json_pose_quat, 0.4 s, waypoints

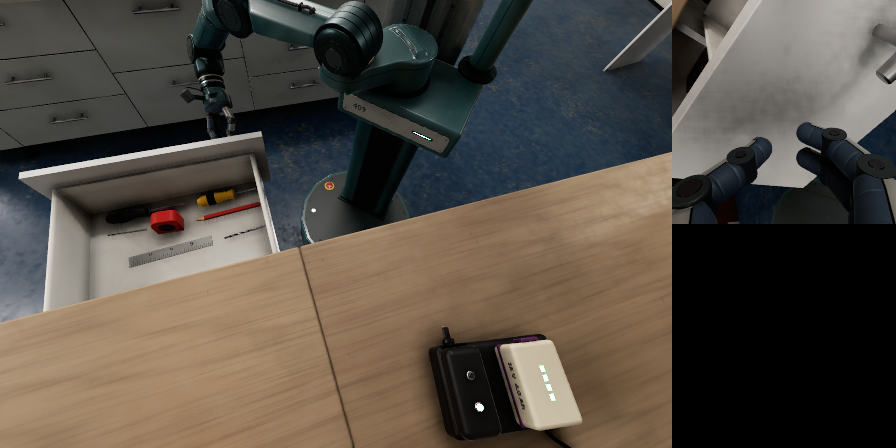R 300 -341 115, 62 62 -47, 24 -73 -65, 15, tips 0 -15 122, 10 15 123, -10 14 123. Camera 665 115 758, -41 -13 -90, -46 88 9
{"arm": {"position": [0.300, -0.341, 0.115], "rotation": [0.370, -0.858, 0.016, -0.357], "gripper": 0.015, "thumb": [0.000, -0.015, 0.122], "index": [0.010, 0.015, 0.123], "middle": [-0.010, 0.014, 0.123]}}

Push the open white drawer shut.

{"arm": {"position": [0.300, -0.339, 0.115], "thumb": [0.000, -0.014, 0.122], "middle": [-0.010, 0.015, 0.124]}}
